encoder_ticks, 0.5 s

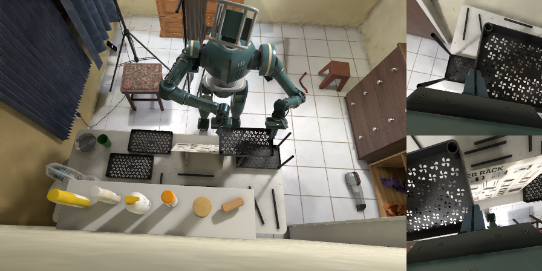R joints 106 21 -103 102 94 -79 80, 450 -36 359, 17 0 -99, 0 -100 0, 2. L joints 33 46 -18 127 48 -106 40, 457 272 357, 49 0 -87, 0 -100 0, 2. Torso joints 497. Base. Camera 987 -132 1582, -39 0 -92, -4 100 2
3257,2283,878,3210,3115,1153,2959,2,2427,2574,1839,3494,2590,837,2501,2,497,0,0,2048

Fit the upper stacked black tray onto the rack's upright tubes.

3257,2282,876,3208,3115,1150,2960,0,2421,2576,1840,3495,2585,844,2499,0,497,-22,53,2048
